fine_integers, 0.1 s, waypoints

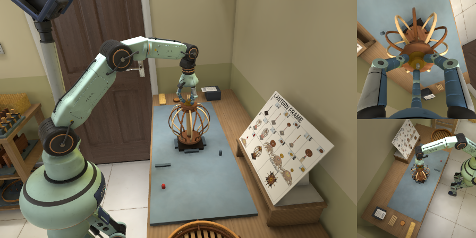R 524 323 301, 0 2 -100, -45 89 2, 37, tips 0 -27 146, 23 13 146, -23 13 147. Base. Camera 408 -765 851, 4 85 -52, 100 -8 -5
52367,32279,30101,-7206,30512,362,3687,0,-2653,14630,2261,1319,14641,-2312,1315,14682,0,0,0

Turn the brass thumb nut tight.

52412,32482,30106,-14245,27905,308,3704,0,-2647,14635,2329,1229,14648,-2376,1361,14683,4,-3,2
